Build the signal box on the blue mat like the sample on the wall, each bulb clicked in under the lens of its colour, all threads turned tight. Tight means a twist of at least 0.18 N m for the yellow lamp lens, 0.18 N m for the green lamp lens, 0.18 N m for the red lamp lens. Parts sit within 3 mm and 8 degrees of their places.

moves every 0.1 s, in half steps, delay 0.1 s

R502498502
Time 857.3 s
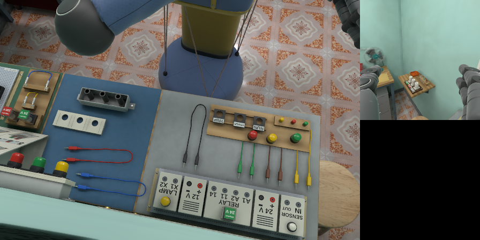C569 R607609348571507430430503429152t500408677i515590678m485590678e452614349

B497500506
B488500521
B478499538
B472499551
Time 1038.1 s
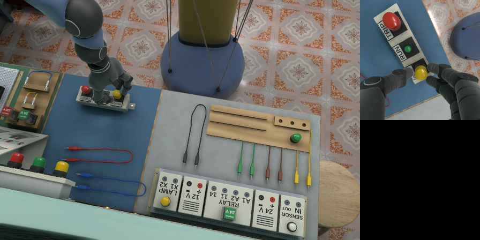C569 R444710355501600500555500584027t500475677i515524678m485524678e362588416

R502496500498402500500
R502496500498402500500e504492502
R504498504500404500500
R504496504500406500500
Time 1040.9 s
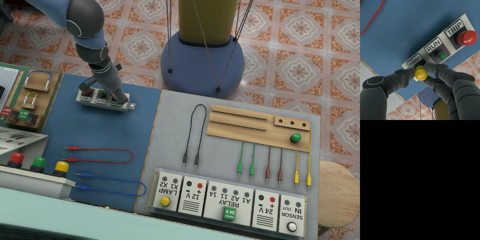C569 R444710355501600500456500590015t500480676i515518677m485518678e362589416

R500496502500598502500e500496500
R500496502500596502500e500498500
R500496502498598500500
R500496502498598500500e490514505
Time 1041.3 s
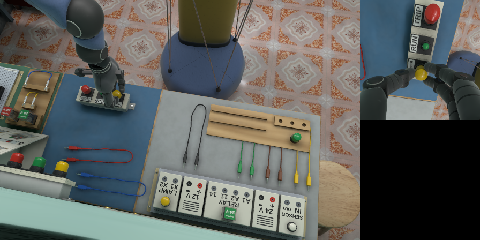C569 R444710355500600500518500598015t500480676i515518677m485518678e363588416

R500498504500598500500
R502498504500600500500e496510500
R502496502500598500500
R502496504500594500500
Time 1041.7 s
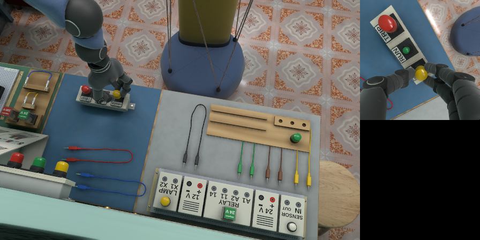C569 R444710355501600499584500554015t500480676i515518677m485518678e361591416

R502496504500594500500e494512502
R502496504500596500500
R502496504500596500500e498510500
R502496504500594500500
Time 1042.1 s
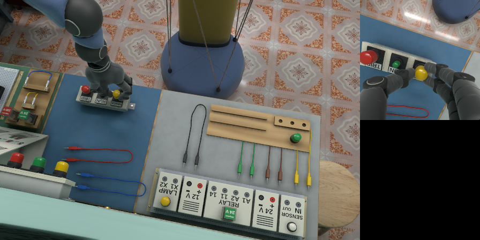C569 R444710355500600500599499486015t500480676i515518677m485518678e360593416

R504496502500594500500e496510500
R504498502500594500500
R504496502500596500500e496510500
R504496502500596500500
